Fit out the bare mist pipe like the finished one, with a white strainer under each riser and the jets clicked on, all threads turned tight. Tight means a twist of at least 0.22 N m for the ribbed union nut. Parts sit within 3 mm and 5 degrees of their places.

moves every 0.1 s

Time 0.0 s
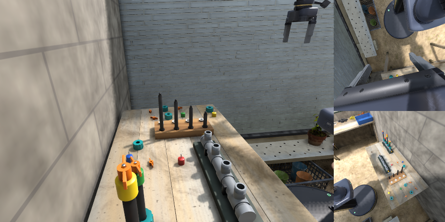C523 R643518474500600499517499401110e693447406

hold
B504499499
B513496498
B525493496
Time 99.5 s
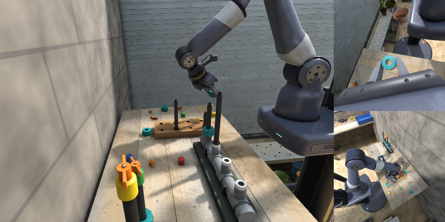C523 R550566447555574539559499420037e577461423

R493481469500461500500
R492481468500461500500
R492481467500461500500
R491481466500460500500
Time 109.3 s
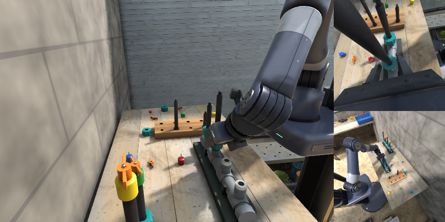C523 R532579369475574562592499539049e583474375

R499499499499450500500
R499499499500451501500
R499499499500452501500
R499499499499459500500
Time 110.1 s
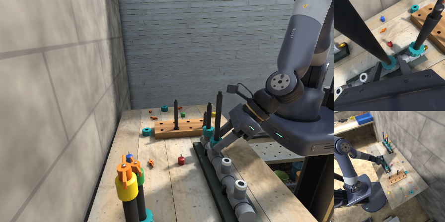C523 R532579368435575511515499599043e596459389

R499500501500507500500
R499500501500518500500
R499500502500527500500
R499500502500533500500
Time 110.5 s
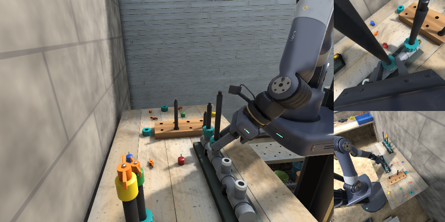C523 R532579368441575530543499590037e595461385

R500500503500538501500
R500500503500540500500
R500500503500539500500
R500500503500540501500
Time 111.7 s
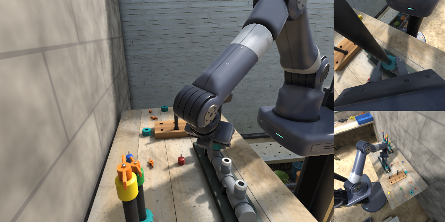C523 R534579369541574553580499439037e567485377

R501500500500540500500
R501500500500540500500
R501500500500540500500
R501500500500540500500
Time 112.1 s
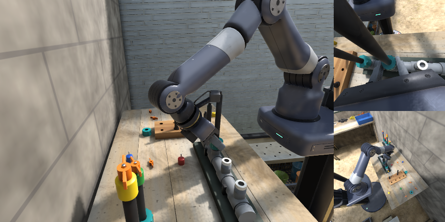C523 R534579368564574521532500405037e560487386

R501500499500539500500
R501500499500535500500
R500500500500530500500
R500500500500522500500
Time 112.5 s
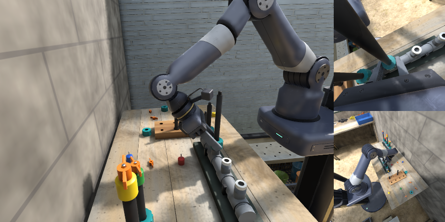C523 R534579367566574489484500401037e558483396

R500500500500514500500
R500500501500507500500
hold
hold
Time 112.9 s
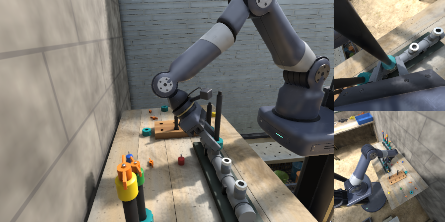C523 R534579367565574484476500403037e558482399

R500500501500496500512
R500500501500490500500
R501499501500480500500
R502499502500471500500
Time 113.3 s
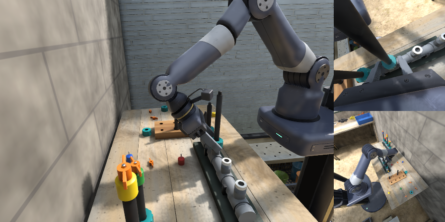C523 R534580368567574498497500400049e558484396

R501499502500462500500
R500500502500455500500
R500499502500451500500
R500499503500450500500
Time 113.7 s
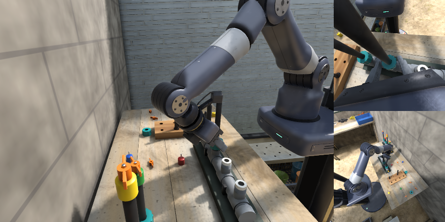C523 R534580368554574540560499420049e561487384

R500499503500450500500
R499499503500450501500
R498499502500449501500
R498498501500450500500
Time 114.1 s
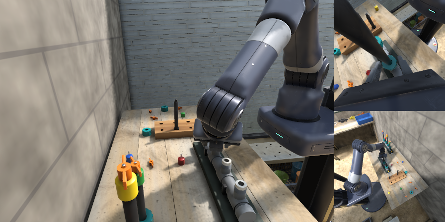C523 R533580369512574566599499483049e572482375

R498499501500450500500
R498499501500450500500
R499499500500450500500
R499499499500451500500
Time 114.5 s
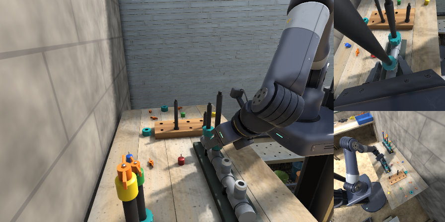C523 R532580369463574556583499556049e586470376

R499499499499452500500
R499499499499453500500
R499500499500459500500
R500500499500466500500
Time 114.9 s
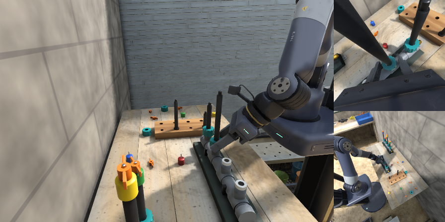C523 R532580368438575522532498595049e595461385

R501500499499477500500
R501499501499487500480
R500499501500498500500
R499499501500507500500
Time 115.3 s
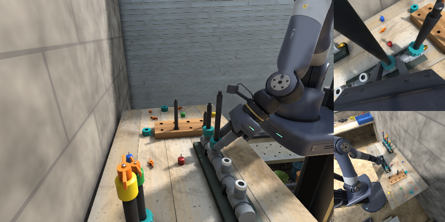C523 R532579368435575513518499598037e596459389

R499499501500517501500
R499499502500526501500
R499500503500534500500
R500500503500538500500
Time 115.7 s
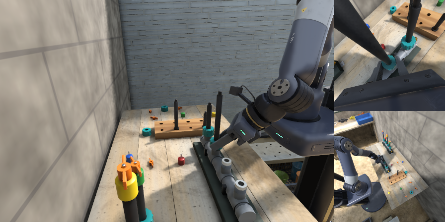C523 R532579368445575538556499583036e594462383

R500500503500540501490
R500500503500540501500
R500500503500540500500
R501500503500540501500
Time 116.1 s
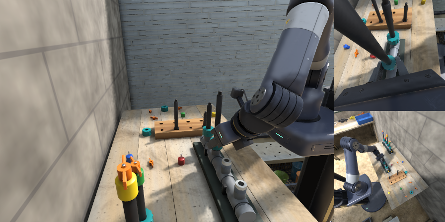C523 R533580369475575562592499538036e586471376

R501500502500540501500
R501500502500540500500
R501500502500539500500
R501500502500540500500
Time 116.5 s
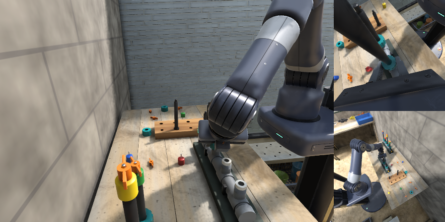C523 R533580369514574565598499480036e575480374

R502500501500540500500
R502500501500540500500
R502500501500540500500
R502500501501540500500
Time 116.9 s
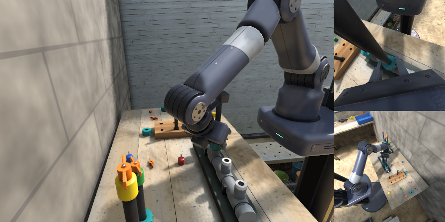C523 R534580368548574547570500428036e565486379

R502500500500539500500
R502500500500540500500
R501500500500540500500
R501500500500540500500
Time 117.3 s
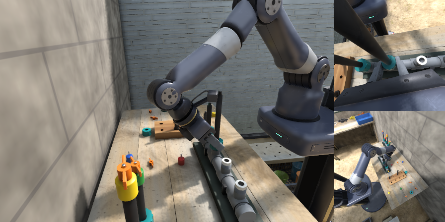C523 R534580368566574512518500402036e559486389

R501500500500536500500
R501500500500530500500
R501500500500522500500
R501500500500512500513
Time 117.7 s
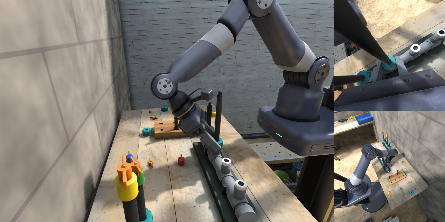C523 R534580367566574486479500402036e558482397

R501500501500502500500
R501499501500492500500
R501499501500481500500
R501499502500472500500
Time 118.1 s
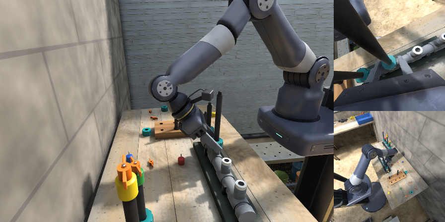C523 R534580368567574498497500400049e558483395

R501499502500462500500
R500500502500455500500
R500500502500451500500
R500499503501450500500
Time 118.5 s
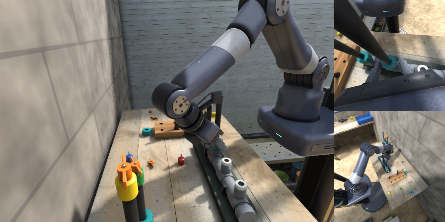C523 R534580368554574540560500420049e561487383

R499498503500450500500
R499499502500450500500
R499499502500450500500
R498499502500450500500
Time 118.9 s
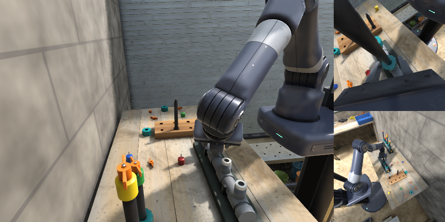C523 R533580369512574566599499484049e572482375

R498499502500450501500
R498499501500450501500
R498499500500450500500
R498499499500451500500
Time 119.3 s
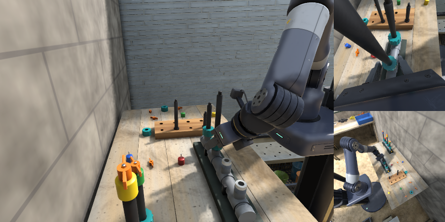C523 R532580369463574556583499556049e586471376

R499499499499451500500
R499499499499453500500
R500499499500459500500
R500500499500467500500
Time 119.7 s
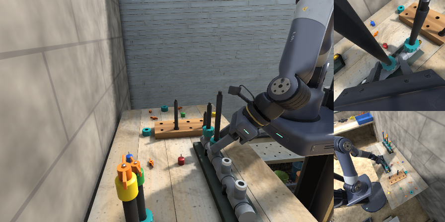C523 R532580368437575522532499595049e594461385

R501500499500477500500
R501500500500486500500
R500499500499493500500
hold
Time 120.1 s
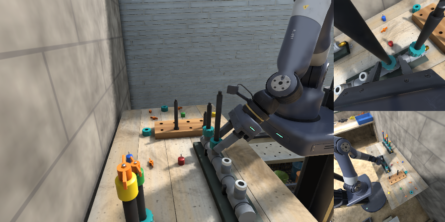C523 R532580368434575509513499599049e595459389

hold
R500500501
R500500501500501500479
R500499501500504500500
R500499502500509500500
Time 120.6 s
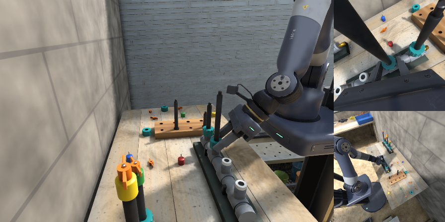C523 R532580368435575511516499599037e595459389

R500499502500518500500
R499499502500526500500
R500499502500533500500
R500499503500537500500
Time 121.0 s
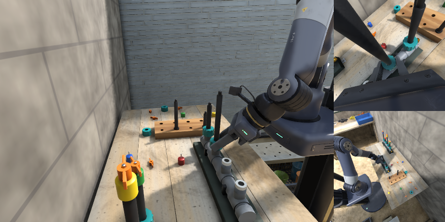C523 R532580368443575533550499587037e594463383

R500499503500539500500
R501499503500540500500
R501499502500540500500
R501499502500539500500
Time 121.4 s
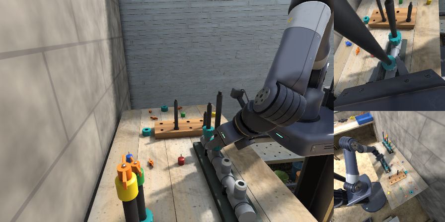C523 R533580369471575560590499544037e586471376

R501499502500539500500
R501499502501539500500
R501499502501539500500
R502500501500539500500
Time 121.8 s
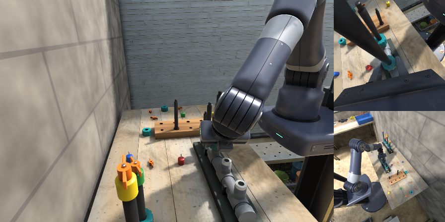C523 R533580369510574566599499486037e575480374

R502500501500539500500
R502499501500539500500
R502500500500540500500
R501500500500540500500
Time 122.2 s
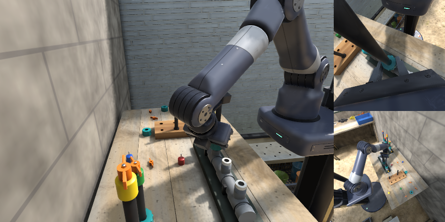C523 R534580369545574550575500434037e565486379

R501500500500540500500
R501500500500540500500
R501500500500539500500
R501500499500539500500
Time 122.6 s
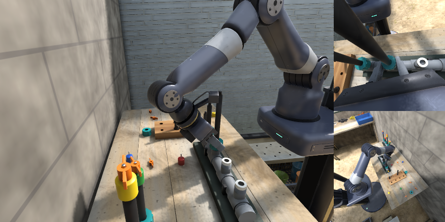C523 R534580368565574517525500403037e558487389

R500499499500535500500
R500499500500530500500
R500499500500521500500
R500499500500512500512
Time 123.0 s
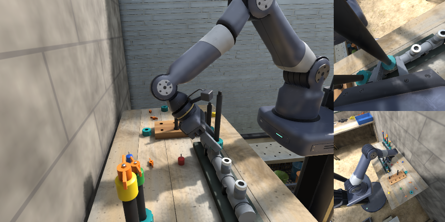C523 R534580367566574488481500402037e558483397

R500499501500502500500
R501500502500493500500
R502500502500481500500
R501499502500471500500
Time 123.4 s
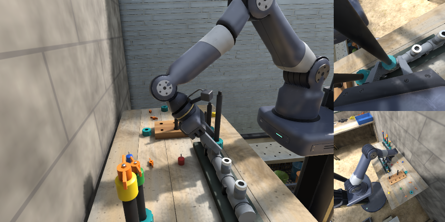C523 R534580368567574494491500400049e558484395

R501499502500462500500
R500500503500455500500
R500499503500451500500
R500499503500450500500
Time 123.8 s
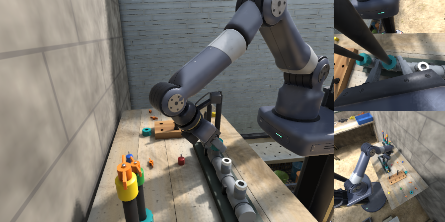C523 R534580368557574535553500415049e561488383

R499499502500450501500
R499499502500450501500
R499499502500451500500
R498499502500450500500
